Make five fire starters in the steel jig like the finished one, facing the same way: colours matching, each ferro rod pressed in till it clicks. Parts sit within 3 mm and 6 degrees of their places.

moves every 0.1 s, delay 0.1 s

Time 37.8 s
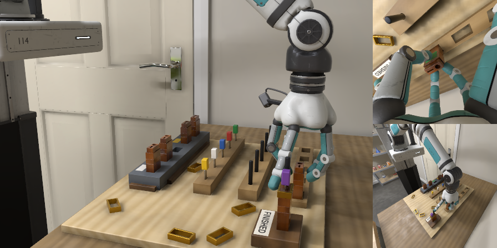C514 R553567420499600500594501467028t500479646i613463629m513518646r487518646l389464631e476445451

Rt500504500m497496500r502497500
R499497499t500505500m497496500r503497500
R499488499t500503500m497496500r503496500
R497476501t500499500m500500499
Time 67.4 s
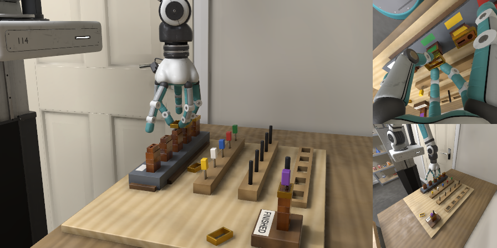C514 R495556478500600500595500468021t500483647i596469642m511516646r489515647l406469642e451401479

Rm499495498r501493498l500500501
hold
hold
hold
R499501500498498502500
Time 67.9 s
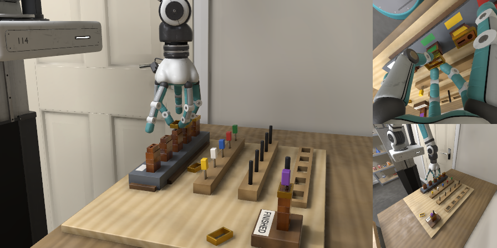C514 R495556478500600500595500468021t500482647i596469642m510516646r489515647l406469643e451401479

R499502500496497504500
R499504500497498503500
R499505499
R499506499
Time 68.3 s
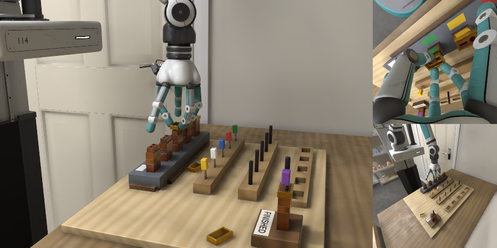C514 R495557478496600496596502471021t500482647i596469642m510516646r489515647l406469643e453403481

R498507499
hold
hold
hold
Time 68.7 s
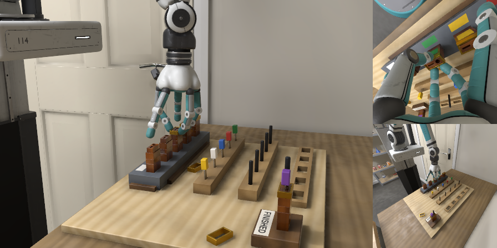C514 R494560478496600496596502471021t500482647i596469642m510516646r489515647l406469643e455404481

hold
R499500500t500503498m500498499r501497498
Rt500499500m500499500r500499500
R499500499m500501500r500501500
R499500499m501501500r499501500
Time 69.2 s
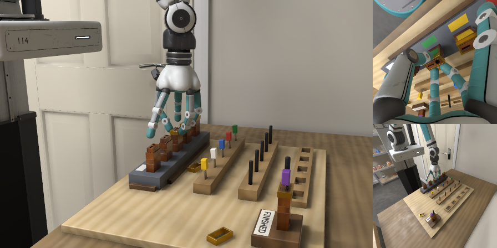C514 R495560478496600496596502471022t500481647i596469642m510516646r489515647l406469643e455404481

Rt500500499m501501500r499501500
R499498500t500499500m501501500r499501500
R499489500t500495500i501500499m503504500r496504500l499500499
R499481497t500492499i509497494m506507500r495506499l490497494
R502483483500501500500i511496492m505505500r496505499l487496492
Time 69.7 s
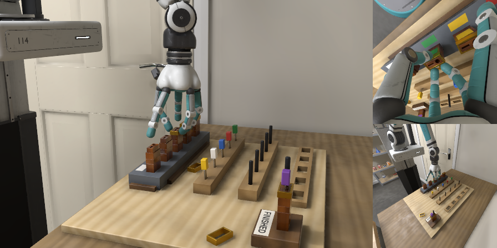C514 R495559478496600496596502471026t500479647i596469642m512518646r487517647l406469643e454404481

R505492468500503500500t500497500i511496492r498503500l488496492
R508500456500505500500i508497493m501500500
R509504451500507500500i506498494r500501500l496499497
R509504449500508499500l495499495
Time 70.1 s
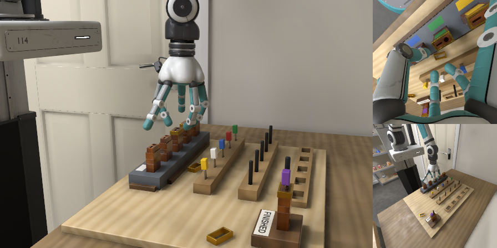C514 R497555466496600496594502467039t500473647i609464633m516522646r483522647l393465635e452402474

R508504449500508499500i503499498l495499495
R508505450500509499500i502499498
R509505450500509499500i504499496l496499496
R510505449500509499500
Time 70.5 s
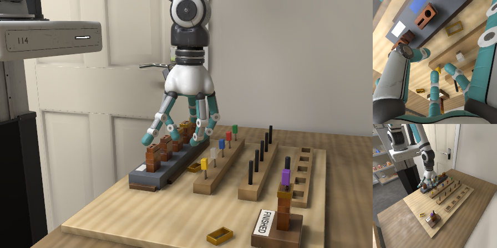C514 R501557444497600498589502455039t500473647i610464632m516522646r484522647l392465633e455407462

R509505449500510499500
R509505450500510499500
R509505450500509499500
R509506450500509499500
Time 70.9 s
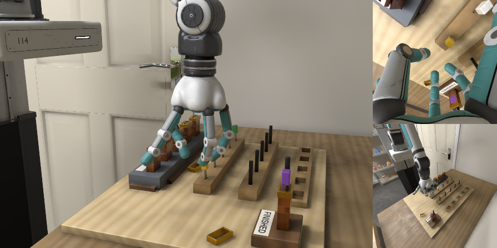C514 R506560423498600499582501443039t500473647i613464629m516522646r484522647l392465633e456413450

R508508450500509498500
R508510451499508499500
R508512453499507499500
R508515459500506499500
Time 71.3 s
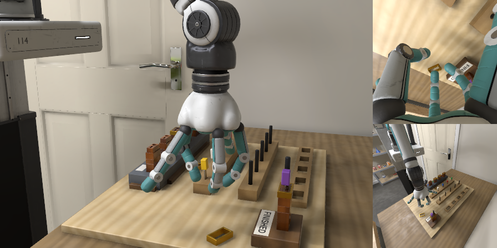C514 R510563401499600500574501433039t500473647i613463629m516522646r484522647l392465633e458422439

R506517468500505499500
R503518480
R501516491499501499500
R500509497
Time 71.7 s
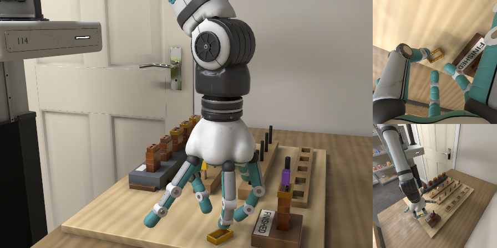C514 R513570388499600500569501428039t500473647i613463629m516522646r484522647l392465633e459434431

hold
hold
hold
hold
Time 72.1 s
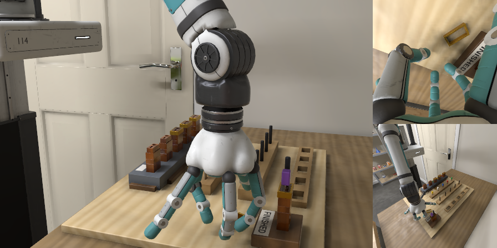C514 R514573386500600500569500428039t500473647i613463629m516522646r484522647l392465633e460435430

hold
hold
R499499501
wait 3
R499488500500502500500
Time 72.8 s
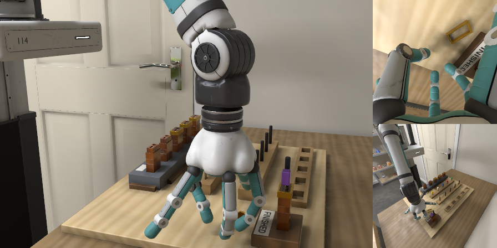C514 R514573387500600499569499428039t500473647i613463629m516522646r484522647l392465633e460435430

R500475501500505500500
R502461506500513500500
R505458513500521500500
R511476524500527500500
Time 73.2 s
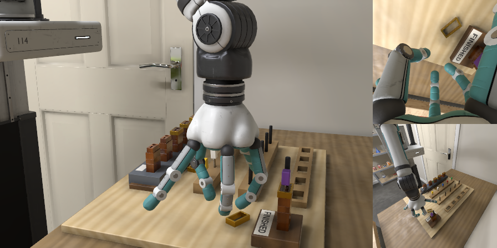C514 R514562388500600499559499419039t500473647i613463629m516522646r484522647l392465633e458429433

R515502533501529500500
R513524526501527500500
R507534514501522500500
R501533505500515500500
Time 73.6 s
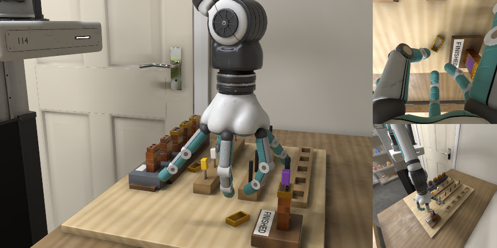C514 R520565399500600500522500403039t500473647i613463629m516522646r484522647l392465633e461427438

R499524501500508500500
R498512500500503499500
hold
hold
